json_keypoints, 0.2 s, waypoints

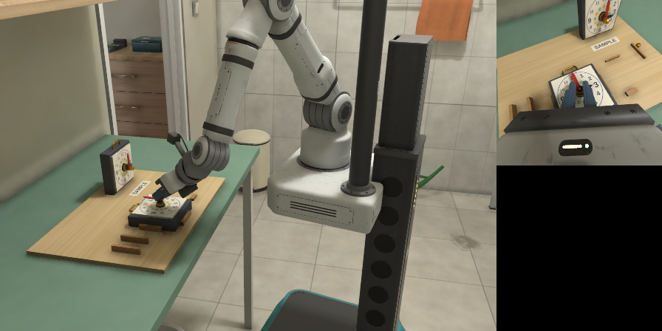R 367 397 81, 75 -11 -65, -14 -99 0, 13. Camera -309 1289 626, 40 -83 -39, -90 -43 -1
{"arm": {"points": [277.7, 409.8, 159.6, 369.8, 412.9, 81.1, 365.1, 380.5, 81.1]}}

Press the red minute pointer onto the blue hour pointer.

{"arm": {"points": [278.2, 409.7, 151.2, 368.9, 406.6, 72.0, 366.1, 386.8, 72.0]}}
